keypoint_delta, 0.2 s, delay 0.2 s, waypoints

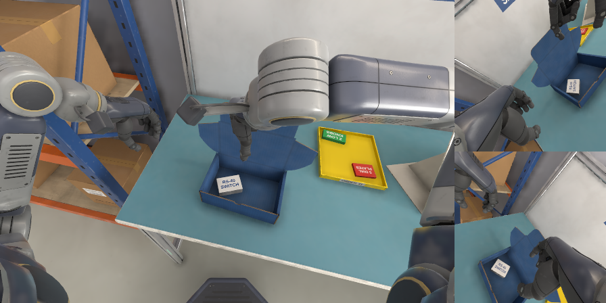R 26 323 281, 0 100 0, -19 0 98, 39, tips 15 9 124, 15 83 126, 6 43 74, -10 40 66, -22 39 59. L -197 365 323, 0 100 0, -57 0 -82, 36, tips 15 -21 124, 21 -73 125, 4 -72 125, -13 -73 121, -27 -74 109. Base. Head 0 52. Camera 1534, 0 79 62, 100 0 0

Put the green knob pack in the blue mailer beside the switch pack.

R594498469501501505503501496t500501500i500500500m500500499r500500500l500500500 L502500500496499497502500503t500500501i500500500m500500500r500501500l500500500 B499500500
